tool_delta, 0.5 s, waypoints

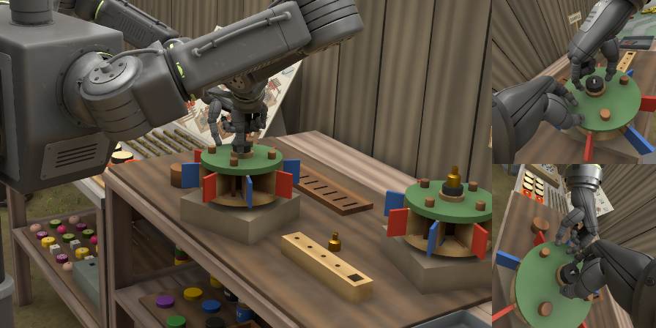R 8 534 1497, 1 100 -1, 10 1 100, 30, tips 12 10 105, 12 68 106, 6 37 58, -9 34 51, -18 33 46. L -22 547 1551, 1 91 -42, -100 0 -1, 9, tips 12 -24 104, 13 -54 105, 5 -37 63, -8 -34 56, -18 -33 50. Base. Camera 705, 1 36 93, 100 -3 0

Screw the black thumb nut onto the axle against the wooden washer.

R499502500498499403498t501501500i501500500m499499505r500500503l501500502 L499500502500500500501t500500500i500497501m500500499r500500500l500500500 B500500500
